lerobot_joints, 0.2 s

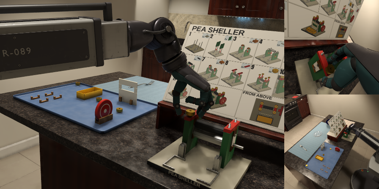R joints 11 96 46 -19 -64 34, 657 -157 141, 0 1 -100, 75 -66 0, 43, tips 16 17 122, 24 74 123, 6 75 123, -9 31 78, -18 32 70. Torso joints 701. Base. Camera 88 -548 381, 67 69 -29, 73 -68 7
{"j1.pos": 10.8, "j2.pos": 96.0, "j3.pos": 45.5, "j4.pos": -19.2, "j5.pos": -64.3, "j6.pos": 33.9, "grip.pos": 46, "thumb_x.pos": 15.5, "thumb_y.pos": 16.8, "thumb_z.pos": 122.4, "index_x.pos": 24.1, "index_y.pos": 74.3, "index_z.pos": 122.9, "middle_x.pos": 6.2, "middle_y.pos": 74.9, "middle_z.pos": 122.5, "ring_x.pos": -8.5, "ring_y.pos": 31.2, "ring_z.pos": 78.0, "little_x.pos": -18.1, "little_y.pos": 32.2, "little_z.pos": 69.8, "t1.pos": 701.5, "forward.pos": 0.0, "left.pos": 0.0, "turn_left.pos": 0.0}

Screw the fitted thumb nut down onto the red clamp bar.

{"j1.pos": 16.5, "j2.pos": 96.0, "j3.pos": 40.4, "j4.pos": 2.0, "j5.pos": -59.3, "j6.pos": -2.7, "grip.pos": 44, "thumb_x.pos": 15.5, "thumb_y.pos": 19.8, "thumb_z.pos": 121.3, "index_x.pos": 24.1, "index_y.pos": 75.3, "index_z.pos": 122.9, "middle_x.pos": 6.2, "middle_y.pos": 74.8, "middle_z.pos": 122.5, "ring_x.pos": -8.5, "ring_y.pos": 31.0, "ring_z.pos": 77.5, "little_x.pos": -17.7, "little_y.pos": 32.1, "little_z.pos": 69.9, "t1.pos": 701.5, "forward.pos": 0.0, "left.pos": -0.1, "turn_left.pos": 0.0}
